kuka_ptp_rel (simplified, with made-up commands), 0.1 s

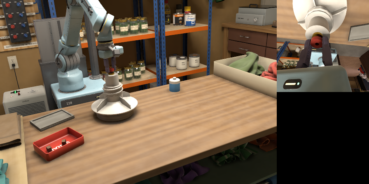R joints -24 24 -20 94 -11 75 141, 555 90 213, 0 1 -100, 34 -94 -1, 25. Torso joints 450. Base. Camera 1591 -224 521, -86 37 -37, 42 91 -6

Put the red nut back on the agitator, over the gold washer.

PTP_REL {A1 -0.05, A2 0.00, A3 -0.04, A4 0.01, A5 0.01, A6 0.00, A7 0.18}
GRIP(35.1)
